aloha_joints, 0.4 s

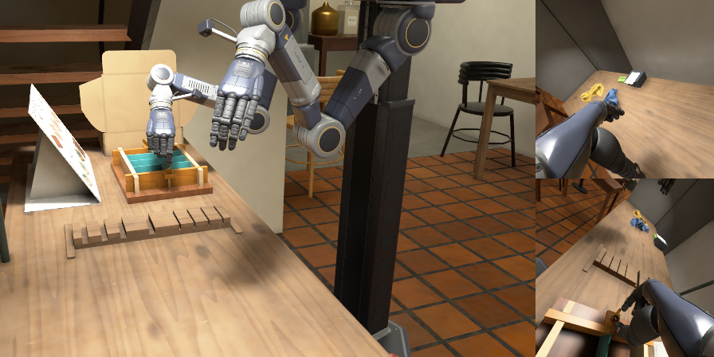R joints 46 21 -22 91 46 -103 -75, 432 -276 868, 0 0 -100, 45 89 0, 10, tips 14 29 124, 15 65 125, 7 43 74, -10 40 66, -22 39 59. L joints -13 46 6 98 -28 -110 35, 553 197 1071, 9 -13 -99, -74 -67 2, 96, tips 15 12 123, 21 -106 124, 4 -106 125, -13 -107 122, -28 -104 102. Torso joints 625. Base. Camera 1083 1002 1328, -58 -74 -34, -79 61 3
[-0.221, 0.802, 0.101, 1.716, -0.485, -1.927, 0.616, 1.00, 0.015, 0.012, 0.123, 0.021, -0.106, 0.124, 0.004, -0.106, 0.125, -0.013, -0.107, 0.122, -0.028, -0.104, 0.102, 0.807, 0.358, -0.385, 1.581, 0.803, -1.795, -1.313, 0.11, 0.014, 0.029, 0.124, 0.015, 0.065, 0.125, 0.007, 0.043, 0.074, -0.010, 0.040, 0.066, -0.022, 0.039, 0.059, 0.625, 0.000, 0.000, 0.000]

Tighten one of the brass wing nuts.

[-0.221, 0.804, 0.100, 1.717, -0.486, -1.930, 0.615, 1.00, 0.015, 0.012, 0.123, 0.021, -0.106, 0.124, 0.004, -0.106, 0.125, -0.013, -0.107, 0.122, -0.028, -0.104, 0.102, 0.807, 0.675, -0.700, 1.237, 1.055, -2.010, -1.849, 0.11, 0.015, 0.029, 0.124, 0.015, 0.065, 0.125, 0.007, 0.043, 0.073, -0.010, 0.040, 0.065, -0.021, 0.039, 0.059, 0.624, 0.000, 0.000, 0.000]
